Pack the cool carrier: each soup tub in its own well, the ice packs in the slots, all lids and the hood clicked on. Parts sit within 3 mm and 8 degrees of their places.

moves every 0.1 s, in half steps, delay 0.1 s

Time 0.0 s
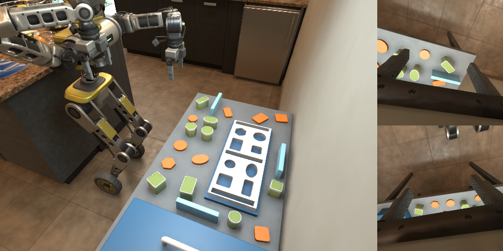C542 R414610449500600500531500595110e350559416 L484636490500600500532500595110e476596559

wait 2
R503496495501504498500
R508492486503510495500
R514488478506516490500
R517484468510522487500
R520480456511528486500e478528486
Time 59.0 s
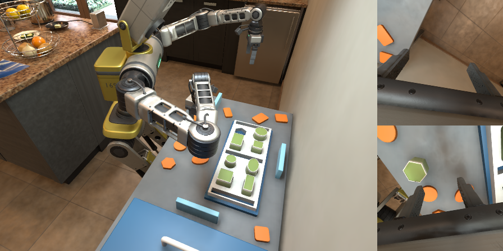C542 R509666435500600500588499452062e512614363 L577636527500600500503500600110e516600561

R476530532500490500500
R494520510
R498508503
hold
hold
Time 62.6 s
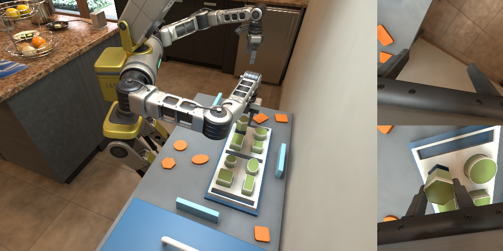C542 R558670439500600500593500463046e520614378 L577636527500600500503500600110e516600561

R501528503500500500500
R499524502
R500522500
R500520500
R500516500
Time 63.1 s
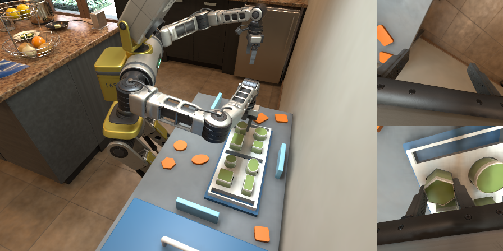C542 R558678439500600500593500464046e520617378 L577636527500600500503500600110e516600561

hold
hold
hold
R500500500500500500510
R500500500500500500508
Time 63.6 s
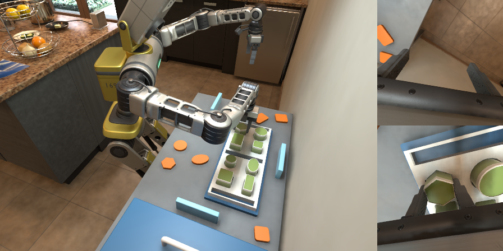C542 R558680439500600500593500464048e520618378 L577636527500600500503500600110e516600561

R500498500
R500492500
R500474500
R499454502
R492430516
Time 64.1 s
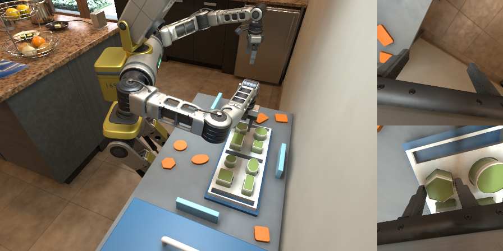C542 R558676439500600500593500464054e520617378 L577636527500600500503500600110e516600561

R484420537e512454522
R470446571
R458484599
R451504613499502502500
R453508614500502500480
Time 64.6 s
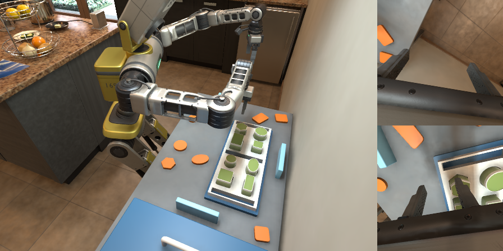C542 R551664456500600500593500464054e523610387 L577636527500600500503500600110e516600561

R453510614
R453510614
R454510608500502500500
R459512597
R471520566
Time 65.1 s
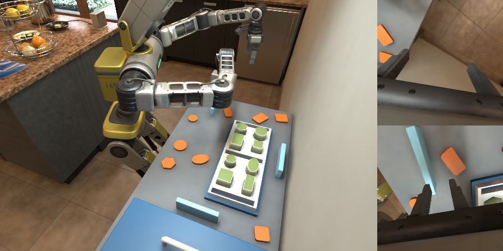C542 R538666485500600499593500462034e526611412 L577636527500600500503500600110e516600561

R486528534
R495520511
hold
R500500500
hold
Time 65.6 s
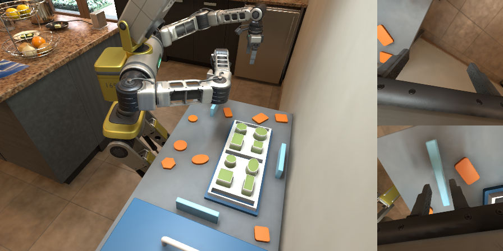C542 R535670492500600499593500462034e525613421 L577636527500600500503500600110e516600561

hold
hold
R500524500
R500550500
R500558500
R500550500
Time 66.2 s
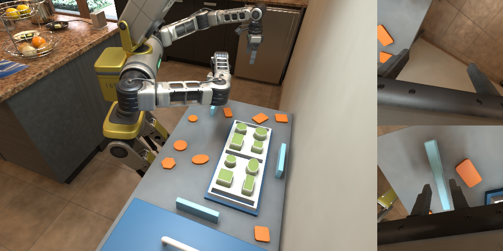C542 R535675492500600499593500462034e525616421 L577636527500600500503500600110e516600561

R500530500
R499510502502500501466
R500500500
hold
hold
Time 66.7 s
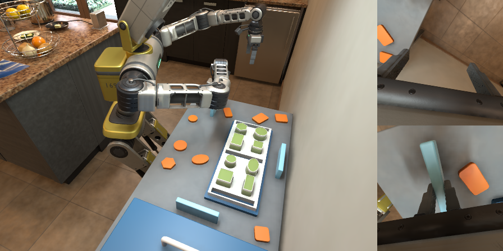C542 R535682492499600500593501462017e524620421 L577636527500600500503500600110e516600561

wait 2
R501498498501502498500
R507482493501508498500
R516466482500518500500
R535460458500542500500
R553464437500564500500
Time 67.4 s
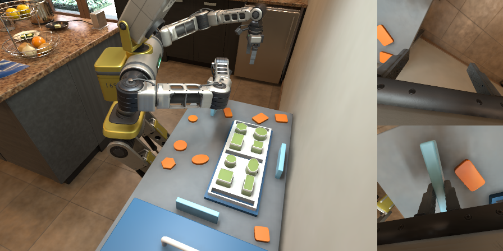C542 R537679490500600500590500456017e525618419 L577636527500600500503500600110e516600561

R563470424500574500500
R565476425499576502500
R565480425499576502500
R565480422498576499500
R565480422498576499500
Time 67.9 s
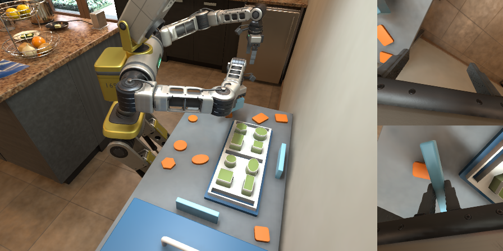C542 R553672472499600501544501410017e526614405 L577636527500600500503500600110e516600561

R565480425500576500500
R561482427500572500500
R555486433498566499500
R543496449498550499500
R527504467500532500500
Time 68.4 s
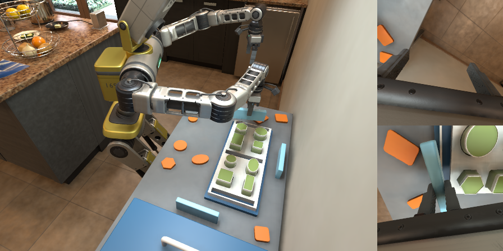C542 R569667452500600500478500402017e525612395 L577636527500600500503500600110e516600561

R512504484500516500500
hold
hold
hold
R500516500
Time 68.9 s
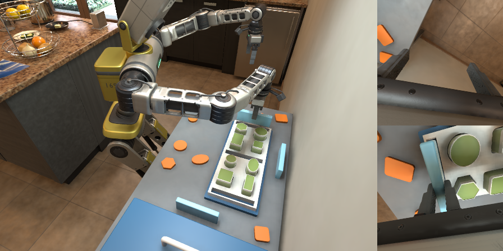C542 R573667448500600500464500407017e525612394 L577636527500600500503500600110e516600561

R500532500
R500536500
R500528500
R500524500
R500522500
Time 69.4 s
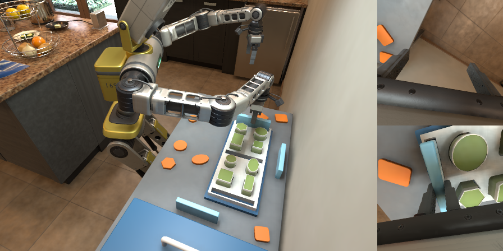C542 R573675448500600500464500407017e525615394 L577636527500600500503500600110e516600561

R500520500
R500514500
R500508500
hold
hold
R500502500498500499510
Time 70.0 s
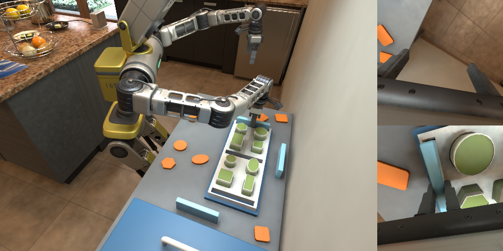C542 R573678448500600500464500407017e525617395 L577636527500600500503500600110e516600561

R500500500498500499508
R500498500
R500490500
R500470500
R501452494500494500500
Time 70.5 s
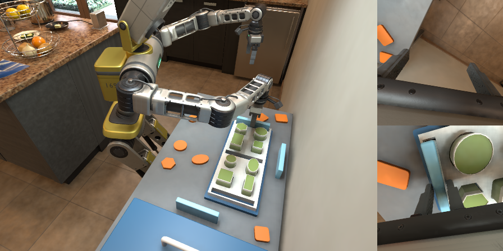C542 R573677448500600500464500407025e525617395 L577636527500600500503500600110e516600561

R508456468497470501500
R516470437492442502500
R522484419489426503500
R525494414488420500531
R526498413489418498500
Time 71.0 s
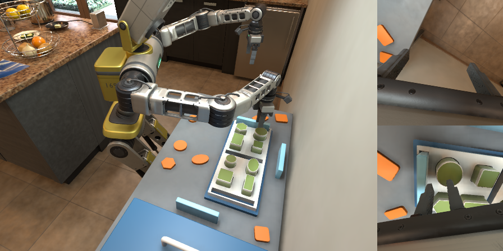C542 R577669434501600494506494400025e524612389 L577636527500600500503500600110e516600561

R527498411488418497500
R529498412489418495500
R527500415490418494500
R526502420491420492500
R525504426494426491500
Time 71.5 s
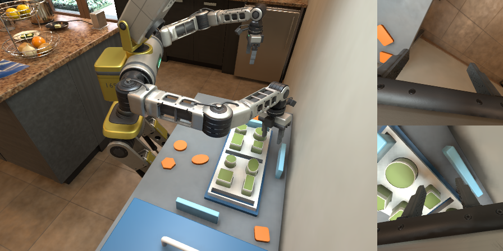C542 R584668411512599488572483433056e520610377 L577636527500600500503500600110e516600561

R519510443495444492500
R513514463496464495500
R506510483498482499500
hold
hold
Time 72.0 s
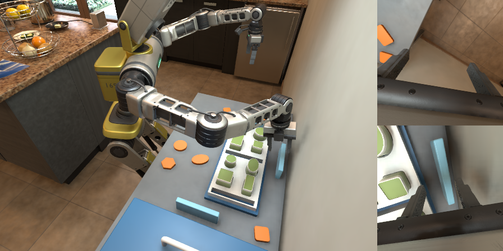C542 R588670400521597492591478464056e515611368 L577636527500600500503500600110e516600561

hold
R507524500
R513548498
R512556496
R510548495
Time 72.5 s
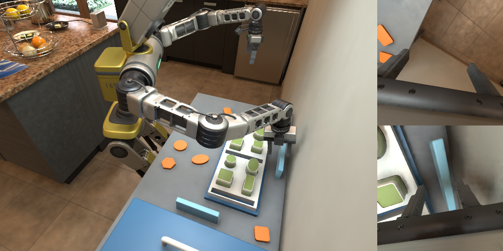C542 R590677400520598492591478464056e516613369 L577636527500600500503500600110e516600561

R507528497
R503510499501500498484
hold
hold
hold
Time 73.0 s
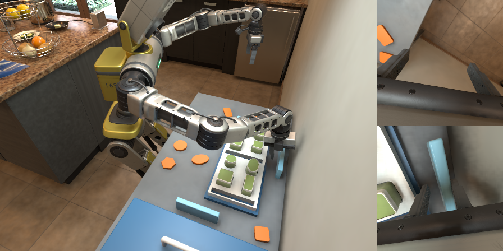C542 R591682399521597492590478464040e516616371 L577636527500600500503500600110e516600561

R500500500500500500484
hold
R500500500500500500476
hold
hold
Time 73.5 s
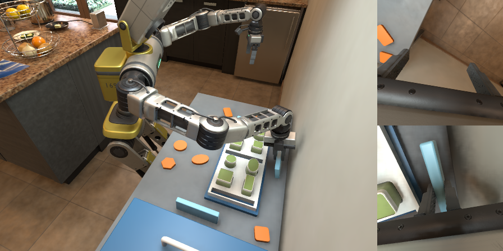C542 R591682399521597492590478464017e516616371 L577636527500600500503500600110e516600561

hold
R500496500
R500478500
R497456501500504500500
R478438501501526503500
R460434501503552507500
R447446502506568509500
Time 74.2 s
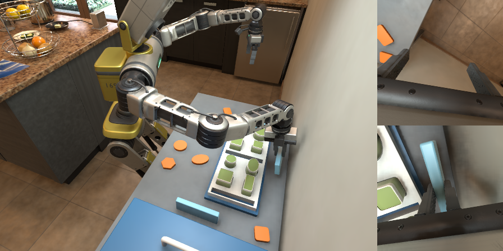C542 R589674400520598491588478457017e516613369 L577636527500600500503500600110e516600561

R439462504508574510500
R436470505508576510500
R436470505509578508500
R424476505512582512500
R425476496507582511500e477488472
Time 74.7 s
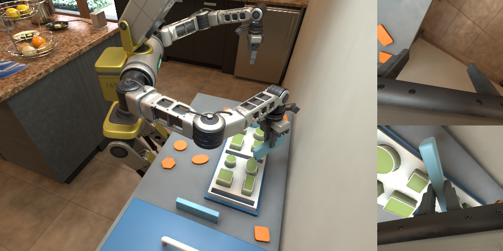C542 R575662402509599491544488411017e512608363 L577636528500600500503500600110e516600561

R439472504510578504500e476488471
R443478509511576502500e471492468
R450508509512566500500
R462540505507550500500
R477552502504528500500
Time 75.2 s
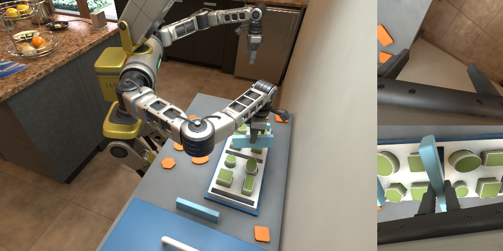C542 R558658402500600498476498403017e505607355 L577636527500600500503500600110e516600561

R490544501503512499500
R497526501
hold
hold
hold
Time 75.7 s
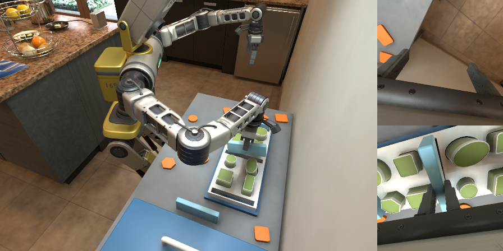C542 R555668402500600500464500407017e503611353 L577636527500600500503500600110e516600561

R500514500
R501530498
R501534498
R500528500
R499524502
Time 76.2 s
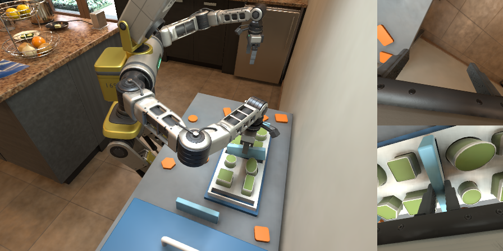C542 R556673402500600500464500407017e503613353 L577636527500600500503500600110e516600561

R500522500
R500524500
R497528501
hold
hold
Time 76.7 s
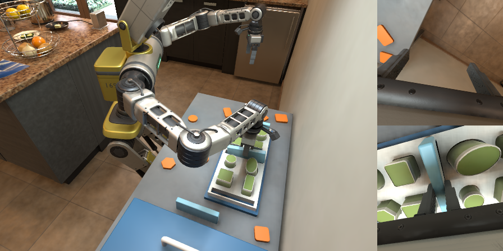C542 R556676402501600500464500407017e503614353 L577636527500600500503500600110e516600561

hold
R493504503
R493486503
R497470501
R500460500500500500500
R498474499
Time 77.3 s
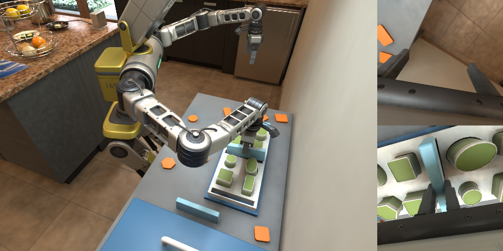C542 R556672402500600500464500407017e503613353 L577636527500600500503500600110e516600561

R500490500
hold
hold
R500506500
R500514500
R500522500
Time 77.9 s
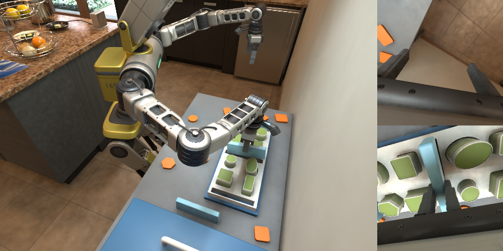C542 R556671402500600500464500407017e503612353 L577636527500600500503500600110e516600561

R500524500
R500524500
R500522500
R500520500
R500520500
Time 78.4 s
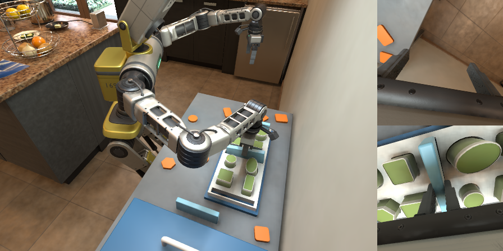C542 R556676402500600500464500407017e503615353 L577636527500600500503500600110e516600561

R500522500
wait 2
R500504500
R500486500
R500470500
R500460500
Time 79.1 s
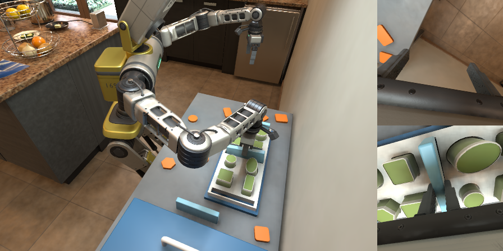C542 R556675402500600500464500407017e503615353 L577636527500600500503500600110e516600561

R500474500
R500490500
hold
hold
R500478500e503484502
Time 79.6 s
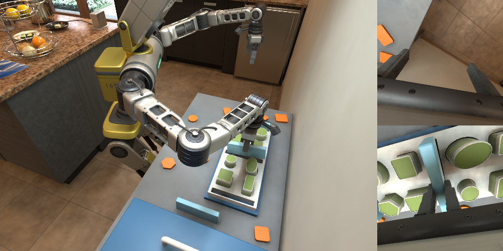C542 R556670402500600500464500407017e503613353 L577636527500600500503500600110e516600561

R498454496
R485430482
R472424462
R454446434
R439480413
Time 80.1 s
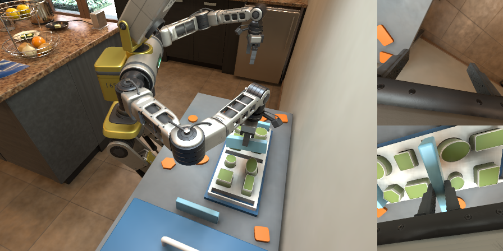C542 R552655396501600500464500407017e499607350 L577636527500600500503500600110e516600561

R429498402
R429500402499500502500
R431500403
R431500403
R430500400
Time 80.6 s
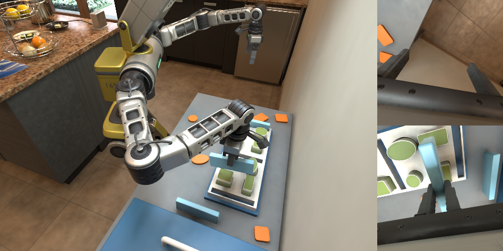C542 R534654370500600500464500407017e474607336 L577636527500600500503500600110e516600561

R430500400
R431500403
R431500403
R431500403
R431502403e424508512 Le500498500
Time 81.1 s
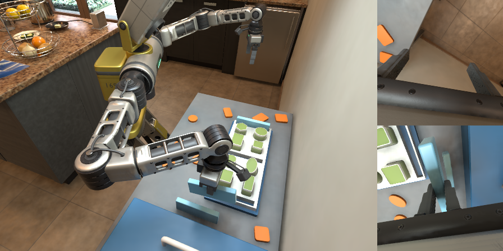C542 R515655344500600500464500407017e447608333 L577636527500600500503500600110e516600561

R437514412e436508512
R447526425e451506514
R467536454e471502508
R487538483
R498530499
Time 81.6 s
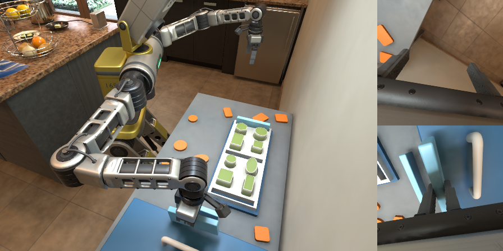C542 R502661325500600500464500407017e431609335 L577636527500600500503500600110e516599561

R500520500
R500518500
R499520502
hold
hold
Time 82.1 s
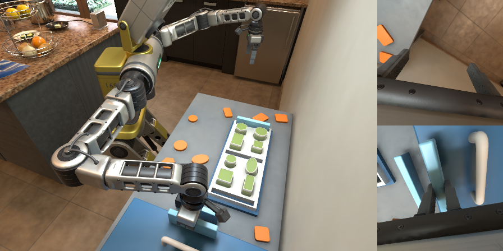C542 R502665325499600500464500407018e431609335 L577636527500600500503500600110e516599561

R500506500
hold
R500506500499500497515
R500504500
R500496500
R502490501
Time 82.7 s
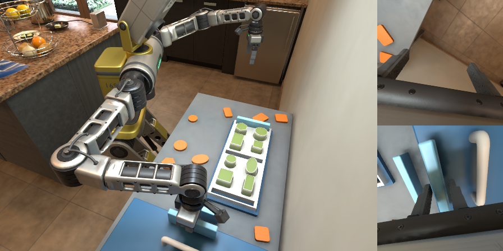C542 R502666325499600500464500407032e431609335 L577636527500600500503500600110e516600561

R502488501
R500474500
R500458500
R502452501
R502456501
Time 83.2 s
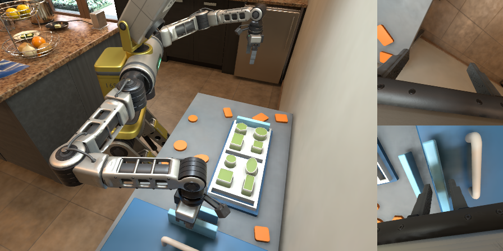C542 R502658325500600500464500407032e431609336 L577636527500600500503500600110e516599561

R500474500
R500492500
hold
hold
R500524500
R499550502e497506501 Le500498500
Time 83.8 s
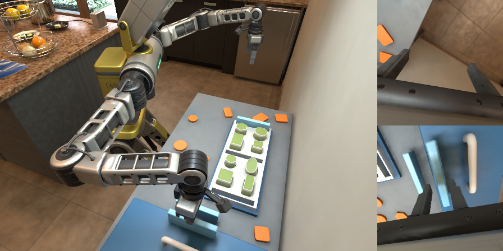C542 R502654325500600500464500407032e431609335 L577636527500600500503500600110e516599561

R497558501
R500550500500500500500
R500530500
R500510500500500500468
hold
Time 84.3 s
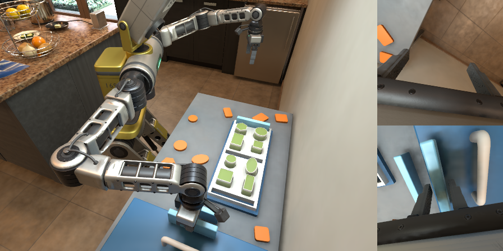C542 R502666326500600500464500407032e431609335 L577636527500600500503500600110e516599561

R500500500
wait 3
R502498501
R511484509
R526472523
R555478548
